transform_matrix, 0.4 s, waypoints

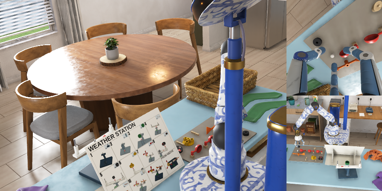R 294 -403 89, 0 2 -100, 90 44 1, 54, tips 0 -35 147, 31 18 146, -30 18 147. Base. Camera -583 975 1048, 67 -60 -43, -70 -71 -10
matrix: -0.439 0.898 -0.004 0.294 0.898 0.439 0.020 -0.403 0.020 0.005 -1.000 0.089; gripper: 0.054; thumb: 0.000 -0.035 0.147; index: 0.031 0.018 0.146; middle: -0.030 0.018 0.147
base: 0.000 0.000 0.000

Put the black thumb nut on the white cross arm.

matrix: -0.460 0.888 -0.004 0.245 0.888 0.460 0.007 -0.445 0.008 0.000 -1.000 0.059; middle: -0.030 0.017 0.147
